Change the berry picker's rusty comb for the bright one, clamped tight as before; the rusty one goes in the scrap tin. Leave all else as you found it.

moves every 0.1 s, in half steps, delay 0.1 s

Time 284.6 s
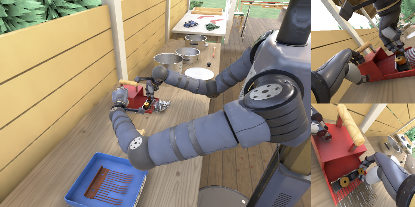C535 R496649478499600502480498598018t512530624i524563625m507562625r490542557l478541552e575631467 L464642461494569572504572431048t515485624i521422625m504422625r487421622l472419610e495607341

Lm500517497
R493502502500502500500
Rt506510498i499495499r500501500 Li500501501
R492502503t505508498i499496499
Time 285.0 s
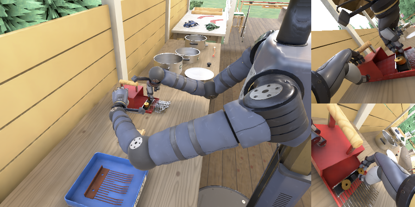C535 R496649478499600503485497599018t514531624i524564625m507562625r490542556l478542551e574631466 L464642461494569572504572431048t515485624i521422625m504422625r487421622l472419610e495607341

R492502503500498500500t502503500i500498500m500499500
R492500503500492500500t500499500i500501500m500501500r500499500 Lm501517497
R492496503499464499500t500498500i500502500m500502500e525498532
R494496503499430499500t500497500i500503500m500503500e549496556
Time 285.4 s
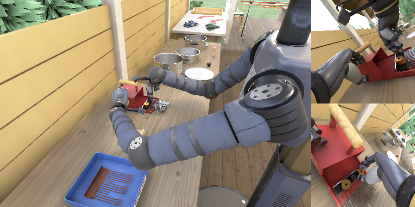C535 R496648478499600503473497596021t514529624i524565625m506564625r490542556l478542551e576631469 L464642461495569572504572431048t515485624i521422626m504421625r487421622l472419610e495607341

R497498503499410499500t500496500i500505500m500504500 Li499502499
R499498504497398500500t501495500m500506500r500498502l500500502
R497500506499392501500i500503500r500499506l501498505
R497502503500392500500r500499505l500499503
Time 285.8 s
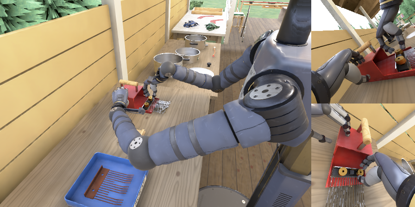C535 R496647478498600501415498553031t514524624i524570625m507570625r490540559l478541553e590628484 L464642461494569572504572431048t515485624i520422625m504422625r487421622l472419610e495607341

R497502503499394499500i500501500l501498505 Li500501500
R496502504497396500500r500500502
R496502507497416503500m500501500r500500502
R496502507497440503500r500500502l500500502
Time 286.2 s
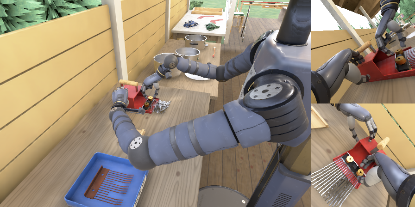C535 R496647478498600500402498482032t514523624i524571625m507571625r490540563l479539558e596619496 L464642461494569572504572431048t515485624i520422625m504422625r487421622l472419610e495607341

R496504504497468500500r500500502 Li501501500
R496502504499490499500r500500502
Rr500500502
hold
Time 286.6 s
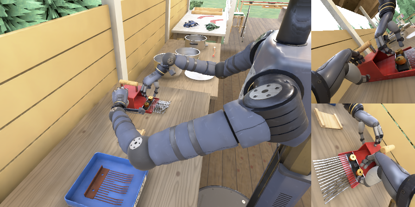C535 R496646478498600499405498468033t514523624i524571625m507571625r490540565l478539559e595617497 L464642461494569572504572431048t515485624i521422625m504422625r487421622l472419610e495607341

R496506502t501503500i500497500m500497500
R496512502t501504500i500496500m500495500 Li500501500
R497518503500502500500t500504500i500496500m500495500
R496514504500504500500t500503500i500496500m500495500
R496508504500506500500t500503500i500496500m500496500
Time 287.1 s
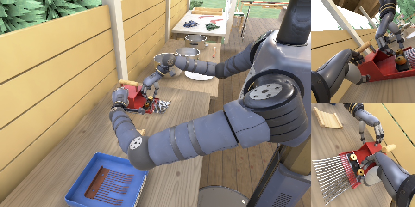C535 R496648478498600499405497469025t515527624i524567625m506566625r490540566l478540559e596618496 L464642461494569572504572431048t515485624i521422625m504422625r487421622l472419610e495607341

R497504503499506499500t500499500i500499500m500499500
R497504503499504499500t500503499i500500499m500499499
R494504503500504500500t501509498i499498499m500497498r500500497l501500498
R496502502500508500500t501507499m500498499 Li499501500
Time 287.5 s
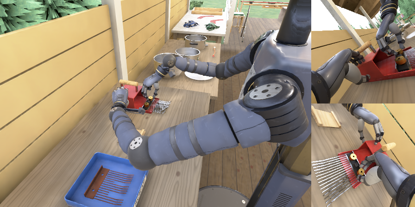C535 R496649478498600499404498473021t515528624i524564625m506564625r490540566l478539559e596618496 L464642461494569572504572431048t515485624i521422625m504422625r487421622l472419610e495607341

R496502502500538500500m500498500r500500497l501500497
R496504502500574500500t501507498m500497499r500500497
R496504502500592500500t502510498i500497500m499496499l500500498
R496504502500594500500t502511497i500496499m499495498r500500497l500500498 Lm501517497
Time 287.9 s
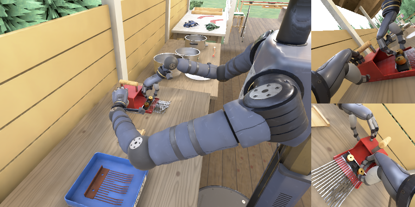C535 R496649478497600500401497510019t514529624i523564625m507563625r490540562l479540556e596624491 L464642461494569572504572431048t515485624i520422625m504422625r487421622l472419610e495607341

R493502502500584500500t503512497i500495499r500500497l500500498
R493502502500572500500t505514496i499495498m500494497l500501498
R494502503500560500500t505515496m500494498r500501497l500501498 Li501501500
R493502502501554499500t505516495i499493498m500493498l500501498
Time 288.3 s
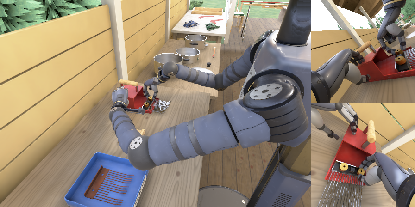C535 R496649478497600501423497564018t513530624i523563625m506562624r490540559l479540553e589630480 L464642461494569572504572431048t515485624i520422625m504422625r487421622l472419610e495607341

R493502502501548499500l500501498
R493502502500544500500r500501499
R493502502500540500500l500501499e466500474
R493502502499538499500
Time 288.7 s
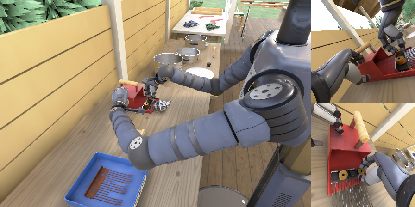C535 R496649478498600502450497587017t513530624i524563625m506562625r490541557l478541551e581631473 L464642461494569572504572431048t515485624i521422625m504422625r487421622l472419610e495607341

R493502502499536499500t506516495m500493497r499502499
R494504503500534500500
R493502502500530500500
R493502502501528499500
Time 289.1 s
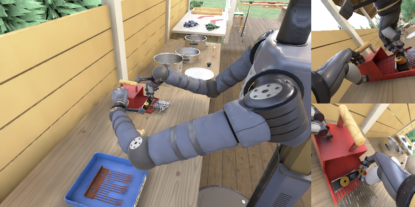C535 R496649478498600502474497597017t514530624i524563625m506562625r490543556l478542551e576631468 L464642461494569572504572431048t515485624i521422625m504421625r487421622l472419610e495607341

R493502502501518499500 Li499501500m501517496
hold
hold
R494502503497498500500t502509498i499496499m500496499
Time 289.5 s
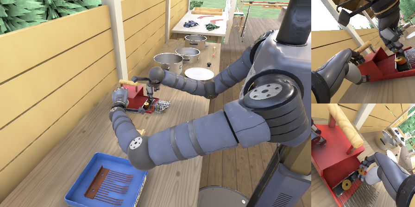C535 R496649478499600503485497599017t514530624i524563625m506562625r490543556l478542551e574631466 L464642461494569572504572431048t515485624i521422625m504421625r487421622l472419610e495607341

R493500502497490500500t500501500i500499500m500499500
R493496502500460500500t500499500i500501500m500501500 Li500501500
R494494503500428500500t500498500i500502500m500503500e550498555
R496496504499408499500t500497500i500504500m500504500 Lm500517497
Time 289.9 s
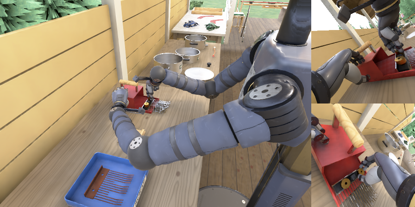C535 R496648478498600502465497593020t514529624i524564625m506563625r490543556l478542551e580631472 L464642461495569572504572431048t515485624i521422625m504421625r487421622l472419610e495607341

R499498504499398499500t500495500i500506500m500507500r500499502l500499501
R499500504500394500500r500498504l500498504e570474578 Li501501500
R497502503499392501500t501497500i500503500r501497505l501497504
R497502503497392500500r500499506l501499505
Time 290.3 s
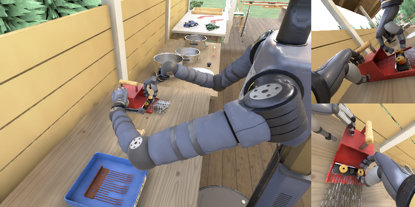C535 R496647478498600502409498542030t514524624i524570625m506570625r490541559l478540553e593625488 L464642461494569572504572431048t515485624i521422625m504421625r487421622l472419610e495607341

R497502506497398500500
R496502507499418501500t500499500m500501500r500500504l500500503 Li500501500
R495502506499444501500i500501500
R496502504497470500500r500500502l500500502
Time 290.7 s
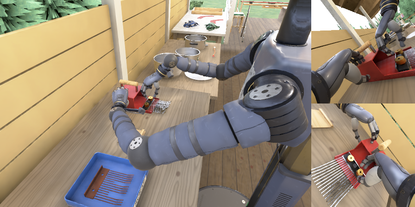C535 R496647478498600500403498476032t515523624i524570625m506571625r490540564l478539558e596617497 L464642462494569572504572431048t515485624i521422625m504421625r487421622l472419610e495607341

hold
Rr500500501l501500501
hold
R496506502t500503500i500497500m500496500
R496512502500502500500i500496500 Lm501518498
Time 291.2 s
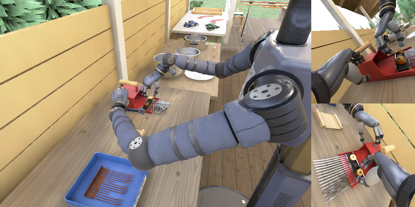C535 R496646478497600499405497468033t515523624i524571625m506571625r490540566l479539559e595617497 L464642461494569572504572431048t515485624i521422625m504421625r487421622l472419610e495607341

R497518503500504500500t500503500i500496500m500496500 Li499502500
R497514503499504499500t500503500i500496500m500495500
R496508504499504499500i500496500
R496504504500506500500t500503500i500496500m500497500
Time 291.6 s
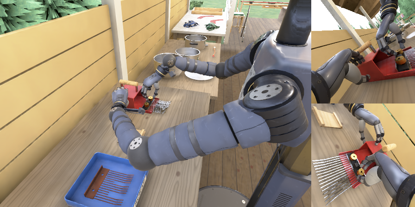C535 R496649478498600499405497470024t515527624i524566625m506565625r490540566l479539559e596618497 L464642461494569572504572431048t515485624i521422625m504421626r487421622l472419610e495607341

R497504503500506500500t500499500i500501500m501500500 Li500501500
R497504503500504500500t500505499i499499499m500498499r500500499l500500499 Lm501517497
R496504504500510500500t501508498i499497499m500496498r500500497l500500497
R494504503500542497500t501506499i500498500m500497499 Lm500517496
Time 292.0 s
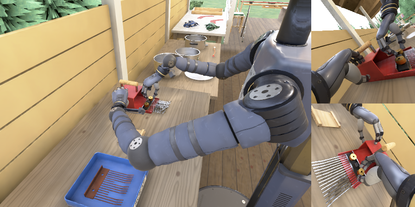C535 R496649478497600499403497474021t515528624i523564625m506564625r490540565l479539559e597619496 L464642461494569572504572431048t515485624i521422626m504421626r487421622l472419610e495607341

R496504502500576497500t501506499i500497500m500497499r500500497
R496502502500592500500t501508498m500497499r500500497l501501498 Li501501500
R496502502500592500500t502510498i499496499m499495499l501501498
R496504502500582500500t503511497i499495498m499494498r500500497l501501498
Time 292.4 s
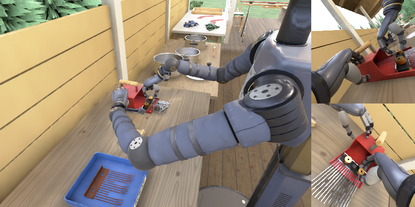C535 R496649478498600500404498529019t513529624i524563625m507563625r490540562l479540556e594626488 L464642462494569572504572431048t515485624i521422626m504422625r487421622l472419610e495607341

R494504503501572499500t504513496m499493497r500500497l500500498
R496504504501560499500t503510497i499497499m500493497l500500498
R496504504501552499500t504512497i499497499m500492497r500501497l500500498
R496502504501548499500t505513497i499496499m500492497l500501498
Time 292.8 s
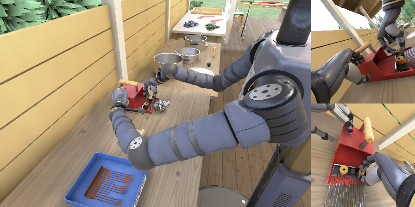C535 R496649478498600501431498572018t513530623i523562624m506563625r490540559l479540553e586630478 L464642461495569572504572431048t515485624i521422626m504421625r487421622l472419610e495607341

R497502503500542500500i499495499
R497504503500538500500r499501499 Lm501517497
R496504504500538500500l500501499 Li499501499
R494504503500536497500
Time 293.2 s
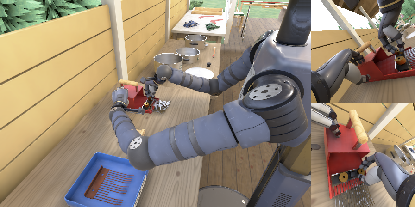C535 R496649478498600502457497590017t513530624i524562625m506563625r490542557l478541551e580631472 L464642461494569572504572431048t515485624i521422626m504422625r487421622l472419610e495607341

R497504503500532497500t505513496i499495498r500502499
R497504503500530500500 Li500501500
R497504503500526500500
R497504503499516499500
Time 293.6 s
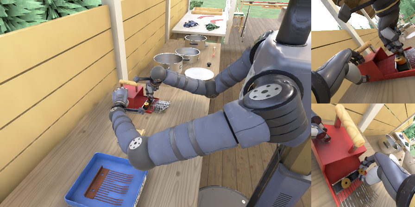C535 R496648478498600503480497598017t512531623i524561624m506563625r490543556l478542551e574631467 L464642461494569572504572431048t515485624i521422625m504421625r487421622l472419610e495607341

Rt507512496
hold
Li500501501
Rt506509498i498496499m500493498
R497502503500498500500t502503499i499499499m500498499
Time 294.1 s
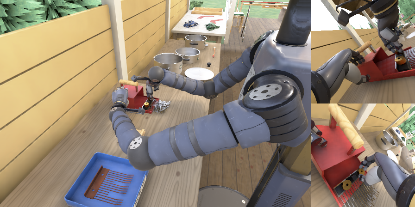C535 R496648478499600502484498599017t513531623i524562624m506563625r490543556l478542551e574631466 L464642461494569572504572431048t515485624i521422626m504421625r487421622l472419610e495607341

R497500503500492500500t500499500i500501500m500501500
R499500504500462500500t499498500i500502500m500502500
R497498506500430500500t499497500i500503500m500503499
R497496506500408500500t499496500i500504500m500504500e566492570
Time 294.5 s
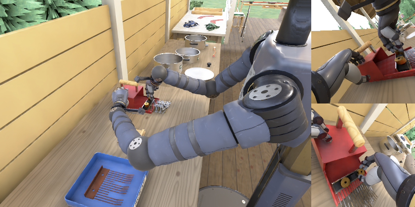C535 R496648478498600502457497590021t512529623i524564624m506566625r490543556l478542551e580631472 L464642461495569572504572431048t515485624i521422626m504421625r487421622l472419610e495607341

R497496503500398500500t501495501i500505501m500505500r500498504l500498504 Li501501499
R497500503499394499500t502496501i500505501l500499503 Lm500518496
R497502503497392500500t502497501r500498507l501498506
R497502503497392500500r500499504l500500503 Li500501500
